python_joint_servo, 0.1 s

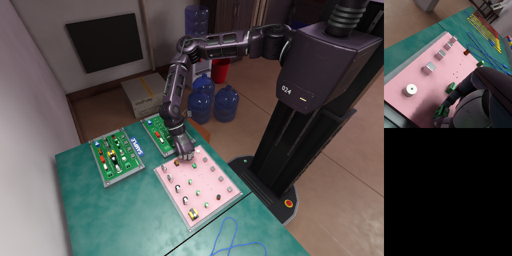R joints 77 50 -109 92 120 -41 -70, 450 -142 16, 0 0 -100, 1 100 0, 5, tips 12 26 105, 13 50 105, 6 37 62, -8 34 54, -18 33 49. Torso joints 630. Base. Camera 682 225 640, -39 -57 -73, -83 56 1
arm.servo_j([1.349, 0.873, -1.903, 1.601, 2.089, -0.707, -1.217])
arm.gripper.move(0.005)
arm.move_thumb(0.012, 0.026, 0.105)
arm.move_index(0.013, 0.050, 0.105)
arm.move_middle(0.006, 0.037, 0.062)
arm.move_ring(-0.008, 0.034, 0.054)
arm.move_little(-0.018, 0.033, 0.049)
torso.move(0.630)
base.move(0.000, 0.000, 0.000)

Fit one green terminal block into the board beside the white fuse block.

arm.servo_j([1.383, 0.894, -1.905, 1.641, 2.073, -0.713, -1.165])
arm.gripper.move(0.000)
arm.move_thumb(0.013, 0.038, 0.102)
arm.move_index(0.015, 0.040, 0.102)
arm.move_middle(0.006, 0.037, 0.059)
arm.move_ring(-0.008, 0.034, 0.052)
arm.move_little(-0.017, 0.033, 0.047)
